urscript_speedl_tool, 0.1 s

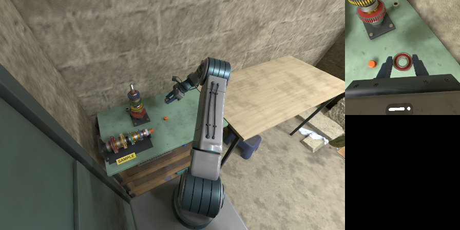R -32 666 717, -71 70 -1, -3 -1 100, 46. Camera 747, 0 75 66, 100 0 0

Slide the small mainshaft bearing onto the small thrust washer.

speedl(in_tool([0.226, -0.059, -0.053, 0.00, 0.00, 0.00]), a=5)
rq_move(172)
